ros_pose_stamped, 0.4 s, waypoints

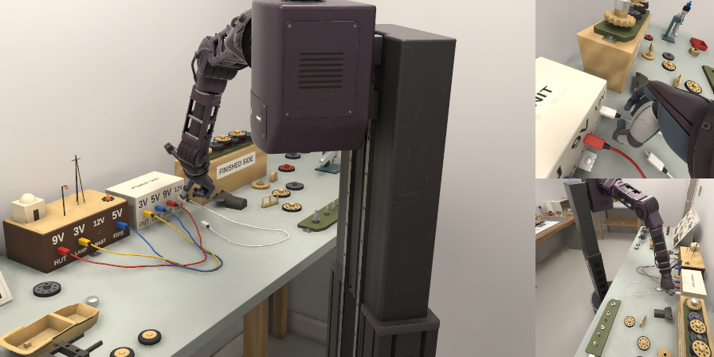R 164 -669 51, 38 -24 -89, -75 -64 -14, 10, tips 14 23 90, 15 55 91, 6 37 63, -9 35 54, -18 33 50. Base. Camera 324 968 664, -21 -92 -32, -98 22 2
pose: {position: {x: 0.1644, y: -0.6690, z: 0.0512}, orientation: {x: 0.877, y: -0.422, z: 0.229, w: 0.029}}
gripper: {position: 0.0098}
thumb: {thumb_x: 0.0144, thumb_y: 0.0235, thumb_z: 0.0903}
index: {index_x: 0.0145, index_y: 0.0553, index_z: 0.0913}
middle: {middle_x: 0.0056, middle_y: 0.0366, middle_z: 0.0626}
ring: {ring_x: -0.0086, ring_y: 0.0346, ring_z: 0.0537}
little: {little_x: -0.0183, little_y: 0.0332, little_z: 0.0499}
base: {forward: 0.0000, left: 0.0000, turn_left: 0.000}

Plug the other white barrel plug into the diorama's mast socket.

pose: {position: {x: 0.1364, y: -0.6032, z: 0.0917}, orientation: {x: 0.837, y: -0.504, z: 0.201, w: 0.073}}
thumb: {thumb_x: 0.0144, thumb_y: 0.0236, thumb_z: 0.0903}
index: {index_x: 0.0145, index_y: 0.0548, index_z: 0.0912}
middle: {middle_x: 0.0056, middle_y: 0.0367, middle_z: 0.0628}
ring: {ring_x: -0.0086, ring_y: 0.0337, ring_z: 0.0553}
little: {little_x: -0.0177, little_y: 0.0330, little_z: 0.0494}
base: {forward: -0.0001, left: 0.0001, turn_left: 0.000}
